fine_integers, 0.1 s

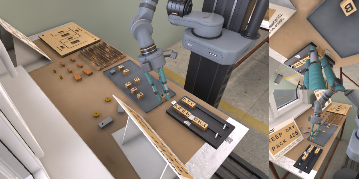R 468 82 879, -1 46 -89, -7 -88 -46, 31. Base. Camera 948 441 1474, -48 -55 -69, -74 68 -3
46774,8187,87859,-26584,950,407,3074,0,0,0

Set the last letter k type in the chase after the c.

44000,12496,87859,-26556,818,880,2590,0,8,-1
